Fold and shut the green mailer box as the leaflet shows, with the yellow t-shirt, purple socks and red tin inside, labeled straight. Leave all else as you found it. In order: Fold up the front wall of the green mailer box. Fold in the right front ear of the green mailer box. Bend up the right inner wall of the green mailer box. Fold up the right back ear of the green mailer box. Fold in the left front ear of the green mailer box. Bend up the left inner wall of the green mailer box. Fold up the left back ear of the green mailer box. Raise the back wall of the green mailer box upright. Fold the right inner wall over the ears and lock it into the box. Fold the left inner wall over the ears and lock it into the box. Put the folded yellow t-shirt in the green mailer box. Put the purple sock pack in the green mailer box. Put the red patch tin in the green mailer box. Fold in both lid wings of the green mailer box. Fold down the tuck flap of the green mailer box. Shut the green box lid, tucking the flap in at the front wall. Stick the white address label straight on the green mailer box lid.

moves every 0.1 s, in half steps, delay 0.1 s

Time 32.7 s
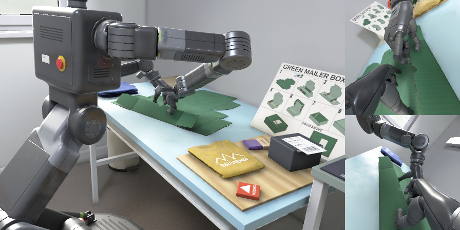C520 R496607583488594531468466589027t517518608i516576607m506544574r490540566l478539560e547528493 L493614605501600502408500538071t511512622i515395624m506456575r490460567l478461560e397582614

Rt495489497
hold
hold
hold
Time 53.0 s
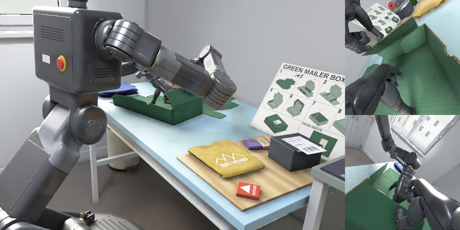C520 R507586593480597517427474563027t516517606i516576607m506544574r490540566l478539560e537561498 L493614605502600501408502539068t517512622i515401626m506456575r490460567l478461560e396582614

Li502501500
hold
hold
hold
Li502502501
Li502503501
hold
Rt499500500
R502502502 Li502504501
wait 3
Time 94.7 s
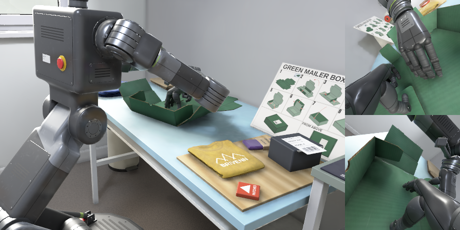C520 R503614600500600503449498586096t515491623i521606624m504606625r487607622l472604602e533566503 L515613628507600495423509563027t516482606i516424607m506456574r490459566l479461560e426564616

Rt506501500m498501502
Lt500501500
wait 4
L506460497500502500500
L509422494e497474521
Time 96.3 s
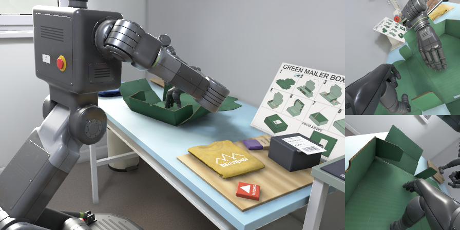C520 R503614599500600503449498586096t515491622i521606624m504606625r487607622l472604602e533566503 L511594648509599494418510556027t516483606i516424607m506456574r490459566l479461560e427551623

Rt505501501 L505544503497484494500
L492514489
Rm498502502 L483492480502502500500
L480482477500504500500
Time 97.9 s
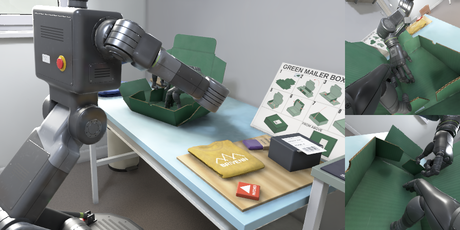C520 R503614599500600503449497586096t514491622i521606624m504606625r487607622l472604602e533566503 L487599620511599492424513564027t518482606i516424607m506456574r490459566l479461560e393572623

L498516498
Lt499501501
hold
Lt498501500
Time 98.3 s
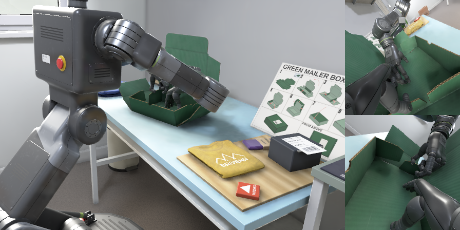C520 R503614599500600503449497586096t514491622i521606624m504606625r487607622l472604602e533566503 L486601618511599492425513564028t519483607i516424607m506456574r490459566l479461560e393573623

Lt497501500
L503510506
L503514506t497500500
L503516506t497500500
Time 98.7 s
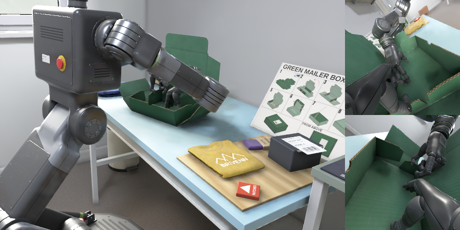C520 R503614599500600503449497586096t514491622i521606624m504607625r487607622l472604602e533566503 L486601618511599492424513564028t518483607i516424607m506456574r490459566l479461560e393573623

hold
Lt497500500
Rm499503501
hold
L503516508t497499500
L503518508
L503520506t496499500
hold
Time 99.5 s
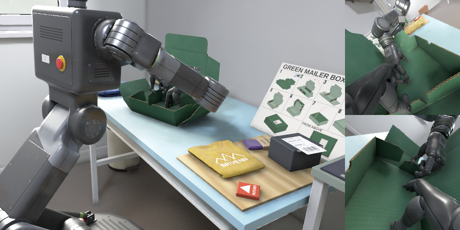C520 R503614599500600503449498586096t514491622i521606624m504607625r487607622l472604602e533566503 L486601618510599493424512564027t517482606i516424607m506456574r490459566l479461560e393573623

hold
hold
Lt495500500
hold
hold
Rm500503500
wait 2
Rm500502501
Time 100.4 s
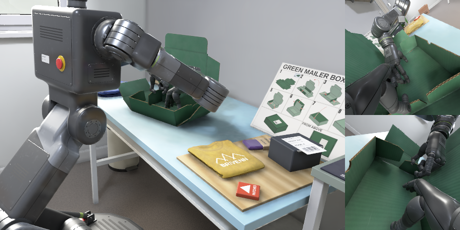C520 R503614599501600503450498586096t514491622i521606624m504607625r487607622l472604602e533566503 L486601618510599493424512564027t517483606i516424607m506456574r490459566l479461560e393573623

hold
Lt495500500
Rm499502502
hold
Lt495499500
hold
hold
L505520507
Lt495499500
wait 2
Rm500502502 Lt494500500
Rt504503502i500499500m500501501r500499500
R501524492t502514503i500494501m500494500r500494500l500496502
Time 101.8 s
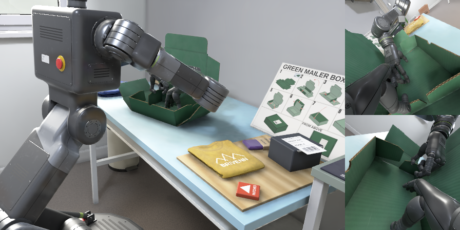C520 R503614599500600503450498586096t514491622i521606624m504607625r487607622l472604602e533566503 L486601618510599493424512564027t516482606i516424607m506456574r490459566l479461560e393573623

R501500492t501518502i500489501m500488500r500488500l500492505
R501466492i500485501r500488500
R503430495i500487500m501486501r500488500
R512410484503494504500t500501500i500495500m500489500r500490500l500494503
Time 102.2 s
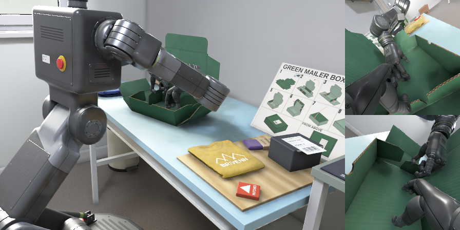C520 R503609598501600499450501586071t515508624i521592625m504596625r488594622l472597606e535563503 L486601619510599493424512564027t516482606i516424607m506456574r490459566l479461560e393573623

R524416462510482511500t500501500i500495500m500490500r500495500l500491503 L501518504
R532424448514474514500m500495500r500496500
R536426444516470514500t500506500i500495500m500499500
R536426444516470514500t501519498i499489499m500495499l500499500
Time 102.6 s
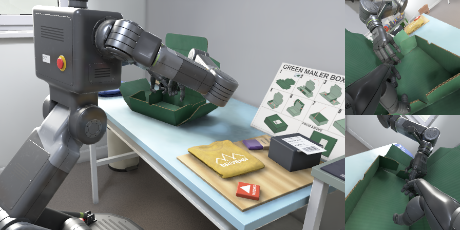C520 R508591590494600507439491579061t515509624i521585625m504585625r488586622l472588609e540557493 L486601618510599493424512564027t515482606i516424607m506456574r490459566l479461560e392573623

R538428443517472516500t500499500i500499500m500499500
R547442440515478516500i500503500 L501520506
R563462437515486516500
R574480433513494516500i500502500e501490431 Lt496500501
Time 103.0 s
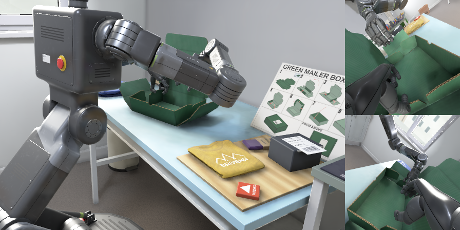C520 R516577577481597517428475564057t515512624i521583625m504584625r488585622l472587609e542554480 L486601619510599493424512564027t515482606i516424607m506456574r490459566l479461560e392573623

R578490433510498515500
R579494435510498513500
R579496437510500515500
R579502437510500515500
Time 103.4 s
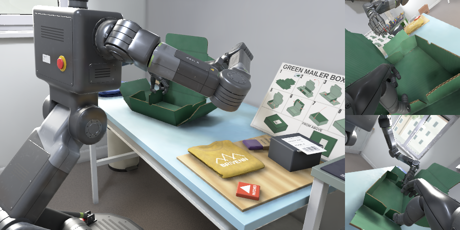C520 R533574563471592525430461560060t515510624i521584625m504584625r488585622l472587609e541553467 L486601619510599493424512564027t516482606i516424607m506456574r490459566l479461560e392573623

R579510437510500513500
R575524439510500513500e495498481
R570542442508500513500e497504492 Lt496501501
R550568460503500506500e494514503
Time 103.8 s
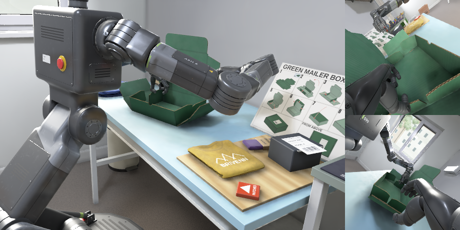C520 R549577549462586533435449556060t515510624i521584625m504584625r488585622l472587609e539553462 L486601619510599493424512564027t516482606i516424607m506456574r490459566l479461560e392573623

R520590487493500493500e493522509
R490594514488498486500e492524511 L501520506
R469584531488498486500e492524511
R449556547493500493500e492524511 Lt497500500
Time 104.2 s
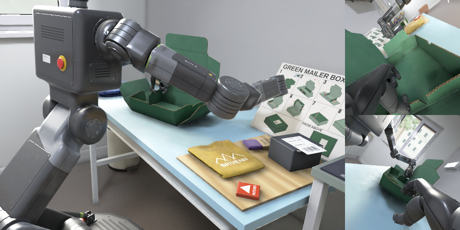C520 R552595547465589530432454558060t515509624i521584625m504584625r488585622l472587609e538558465 L486601618510599493424512564028t516483607i516424607m506456574r490459566l479461560e393573623

R433522559503500504500e490526512
R429498564512500514500e488530516
R436488559520500523500
R451488546523502527500
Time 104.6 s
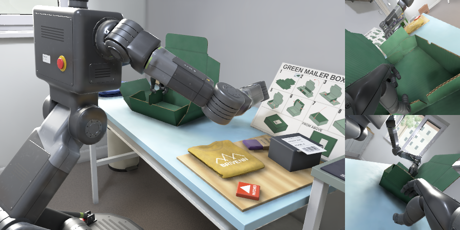C520 R538600558461586533434449556060t515509624i521584625m504584625r488585622l472587609e535564468 L487601619510599493424512564027t516483607i516424607m506456574r490459566l479461560e393573623

R459490537525502528500 Lt496500500
R469492531525500528500
R472492527525500528500
R472494527518500521500i500502500m500501500
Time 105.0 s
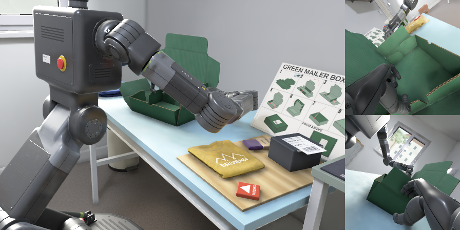C520 R529597566445569547448427545059t515509624i521583625m504584625r488585622l472587609e530573472 L487601619510599493424512564027t516483606i516424607m506456574r490459566l479461560e393573623

R468498529508500511500 Lt496499500
R467498532i500503500e496506513
R465498534i500503500
R470502529492500491500
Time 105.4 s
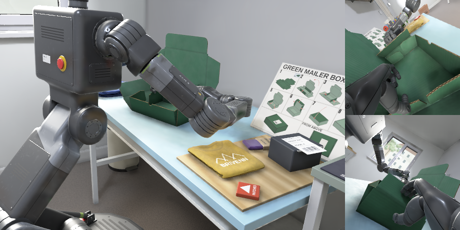C520 R523595572440561552454421540059t515509624i521585625m504582624r488585622l472587609e528575475 L486601619510599493424512564027t516482606i516424607m506456574r490459566l479461560e393573623

R479506520483500480500i500499500m500504501 Lt497500500
R486506514475500472500i500499500
R488506512473500470500m500503501
R488506512473498470500
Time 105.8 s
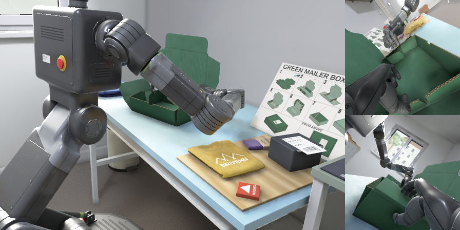C520 R519596575450575543443434549061t515509624i521585625m504585625r488585622l472587609e532571475 L486601619510599493424512564027t516482606i516424607m506456574r490459566l479461560e393573623

R490506512475498472500m500501501 Lt497500501
R493504509480500479500m500500501
R497504505490502489500m500499501
Rm500498500
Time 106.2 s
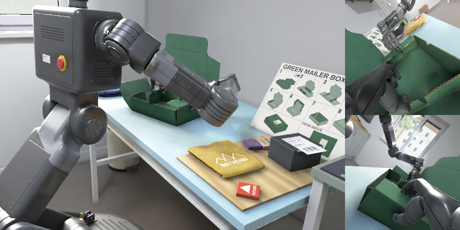C520 R518598576464588531433452557062t515509624i521584625m504587626r488585622l472587609e535566476 L486601619510599493424512564027t516482606i516424607m506456574r490459566l479461560e393573623

hold
Ri500499500m500499500l500499500
R499506508493500493500t500505500i500495500m500495500r500495500l500495500e509488509
R498516514483500482500l500495500
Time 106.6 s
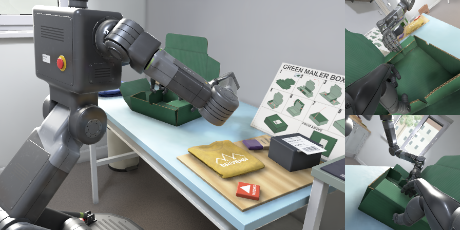C520 R518598576466589529432455558060t515509624i521583625m504586626r488584622l472585609e536566476 L486601619510599493424512564027t516482606i516424607m506456574r490459566l479461560e393573623

R499522516478502475500t500501500i500495500m500495500r500495500l500495500 Lt498501501
R498524512480502475500t500507500m500498500r500497500
R499522506481500481500t500508500
R500518502484500486500t500509499i500498500r500497500l500497500
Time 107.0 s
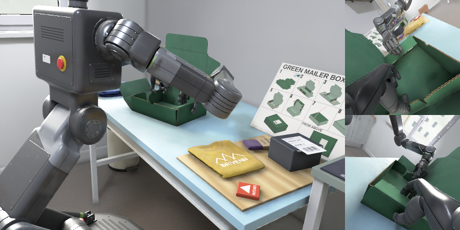C520 R518603577482597516427476564053t515513624i521579625m504582626r488579622l472580609e538562481 L487601619510599493424512564027t516482607i516424607m506456574r490459566l479461560e393573623

R502516502484500490500t500508499i500496500m500498499r500497500l500497500
R502514502487498494500i500495500m500497500r500496500l500497500
R502512502489498496500t500505500i500495500m500496500r500496500l500497500
R502514500489498496500t500505500i500495500m500497500
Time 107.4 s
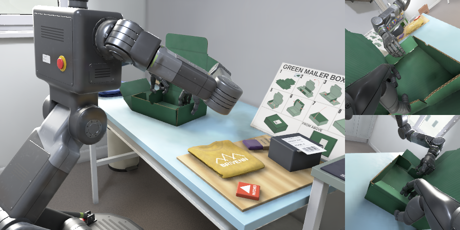C520 R519605577487599506425486565045t515518624i521576625m504579625r488575622l472577609e539560485 L487601619510599493424512564027t516482607i516424607m506456574r490459566l479461560e393573623

R502514500489500496500t500505500i500495500m500497500r500499500l500497500
R504512499489500498500t500505500m500497500r500499500l500497500
R504514499491500495500t500505500i500496500r500498500l500497500
R502516500493500495500t500505499i500495499m500497499r500499500l500497500
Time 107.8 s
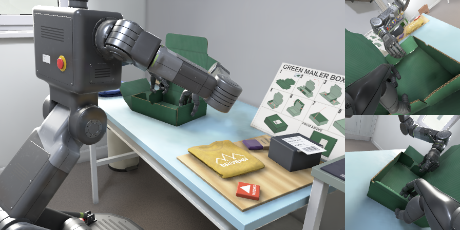C520 R519607576490599500425492566038t515522624i521573625m504576625r488574622l472574609e539560487 L487601619510599493424512564027t516482607i516424607m506456574r490459566l479461560e393573623

R502516498493500493500i500494499r500499500l500497500
R504514497493500493500t500504499m500497499r500498500 Lt497501500
R506514497493500493500t500504500m500498500r500499500
R505518495493498493500i499495500r500499500
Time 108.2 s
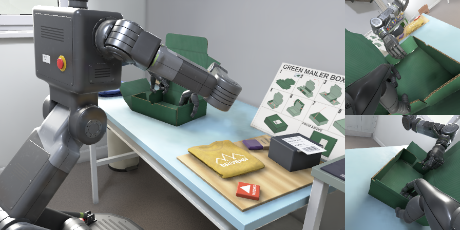C520 R520609576495600495425500566032t515525623i521571625m504573624r488572622l472570609e539559489 L487601619510599493424512564027t516482606i516424607m506456574r490459566l479461560e393573623

R505516495493498493500r500498500
R507516495493500495500
R507514495493500497500
R507514495495500497500 Lt499501501
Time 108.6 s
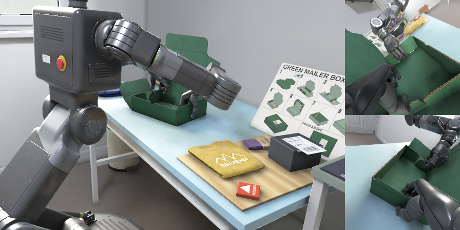C520 R520611576499600492425505566030t515527624i521571625m504573624r488571622l472570609e539559490 L486601619510599493424512564027t515482606i516424607m506456574r490459566l479461560e393573623

R505512495495500497500t500502499i500497499
Lt499502501
hold
Ri500496500
Rt500502500i500495500m500499500
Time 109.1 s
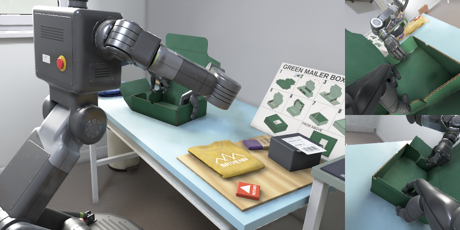C520 R520611576500600491425506565029t515528623i521571625m504573625r488571622l472570609e539559490 L487601619510599493424512564027t516482607i516424607m506456574r490459566l479461560e393573623

R502508500t500503500
R498506502500500502500t500504499i500494499m500498500
R498504502503500504500t501508499i500492499m500496500r500498499l500498500
R502504500505500507500t501510498i500492499l500497500
R504504497505500507500t501512497 Lt498501500
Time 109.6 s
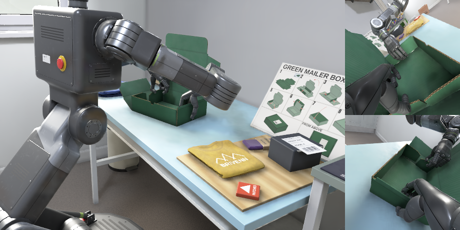C520 R520612576499600493425504566028t515527624i521569625m504571625r488570621l472569609e539560490 L487601619510599493424512564028t516483607i516424607m506456574r490459566l479461560e393573623

R505504495505500507500t501514496i500490498m500496499r500499500l501497500
R505504495505500507500t501514496i500489498m500495499
R505504495506500509500t501514496i499488497m500494498
R506502497505500507500 Lt498500500
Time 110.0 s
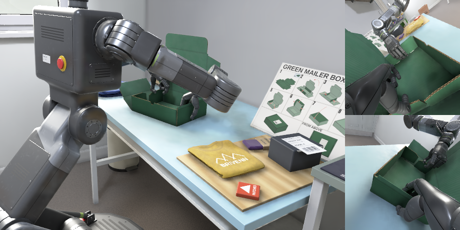C520 R520612575494600497425498566025t516530623i521569626m504571625r488570621l473566609e539561487 L487601619510599493424512564028t516483607i516424607m506456574r490459566l479461560e393573623

R504502497t501515496i499486496m500493498r500497500l500499500
hold
Rt502516495i500485496r500497499l500498500
Rt502517495i500485496m500493498r500496499
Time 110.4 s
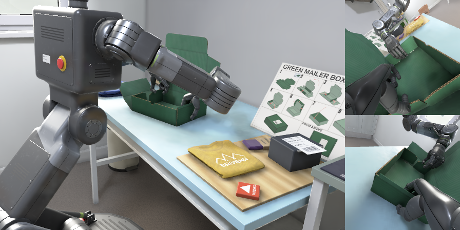C520 R521612575492600498425495565022t515532623i520569625m504569625r487569622l472566609e539561487 L487601619510599493424512564027t516483606i516424607m506456574r490459566l479461560e393573623

R502500502499500508500t502518494i500485496m500493498l500498500
R501496504499498520500t502516495l500498499
R501492506501498530500t501512496i500488497m501495498l500497499
R501490506501498532500t501510498i500490498m501496499r500498500l500498500
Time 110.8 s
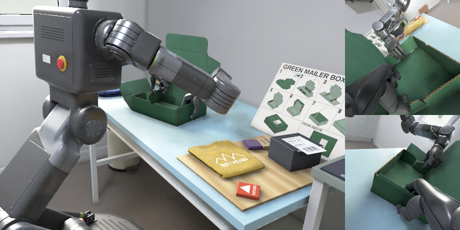C520 R521611575483598498425488565020t515532623i521566625m504567625r487567621l472565609e538563488 L487601619510599493424512564027t516483606i516424607m506456574r490459566l479461560e393573623

R499492508494498527500t501509497i499493498m500498499r500499500l500499500e497502529
R499498508479496522500t501509498i499495499m499500500
R497502507473494519500t501509498m500501500r500499500
R494506503474494516500t501509498i500497499
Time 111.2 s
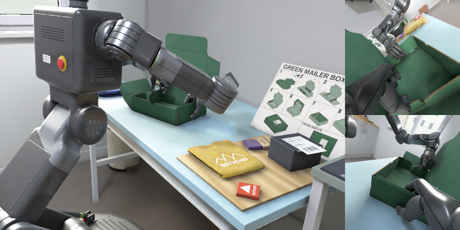C520 R520610576465593488426480565022t515528624i521565625m504567624r487567621l473565609e536563497 L487601619510599493424512564027t516483606i516424607m506456574r490459566l479461560e393573623

R494510499478494514500m500499500
R493516497482496513500i500498499m500499500
R493522495482496513500
R493526495480498513500t502509497i500497499
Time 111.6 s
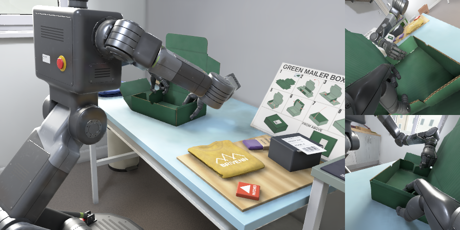C520 R519610575458588478426481564023t513527624i521564625m504566624r487566621l472564609e535562503 L486601619510599493424512564027t515483606i516424607m506456574r490459566l479461560e393573623

R495528495482498513500
R495530493484500513500t503510498 L503522504t500501501
L503522504t501501501
hold
